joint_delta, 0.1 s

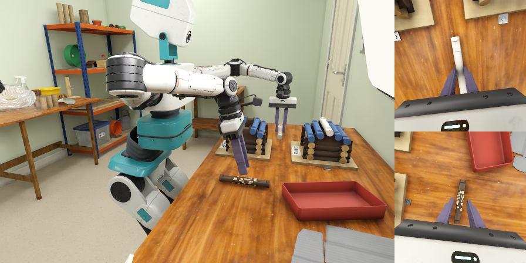R joints 126 64 -125 128 -92 72 -117, 418 -271 59, 26 0 -97, -3 -100 -1, 40. L joints 103 45 -110 80 101 -81 -60, 540 306 24, 0 0 -100, -100 3 0, 23. Torso joints 215. Base. Camera 489 -1011 404, -28 92 -29, 96 28 -2

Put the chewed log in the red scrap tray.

R500500500500501500500500 L536498501498519470497494 B500500500
